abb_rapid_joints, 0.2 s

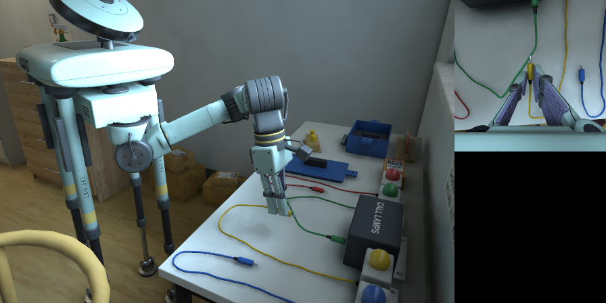R joints -66 110 70 99 76 98 -53, 727 113 71, 20 5 -98, 27 -96 0, 12. Torso joints 431. Base. Camera 1113 -359 466, -70 59 -40, 64 77 -1
MoveAbsJ [-66.0,109.9,70.3,98.7,76.3,98.1,-52.7], vmax, fine, tool0;
g_MoveTo 11.9;
Set_torso [431.4];
Set_base [0.0,0.0,0.0];

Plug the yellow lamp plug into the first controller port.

MoveAbsJ [-67.5,109.6,71.3,93.0,77.6,98.7,-47.8], vmax, fine, tool0;
g_MoveTo 0.0;
Set_base [0.2,0.1,0.0];
